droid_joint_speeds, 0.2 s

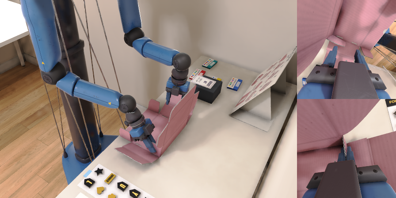R joints -18 -9 89 -15 -46 26, 479 -127 35, 58 0 -81, 0 -100 0, 6. L joints -16 6 93 3 -102 -59, 447 101 110, -5 -3 -100, -97 -25 6, 56. Torso joints 811. Base. Camera 893 -769 937, -43 64 -64, 83 56 0

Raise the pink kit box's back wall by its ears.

[0.01, -0.03, 0.04, 0.03, 0.02, -0.06, 1.00, -0.01, 0.18, -0.36, 0.01, -0.21, -0.82, 0.40, 0.000, 0.000, 0.000, 0.00]
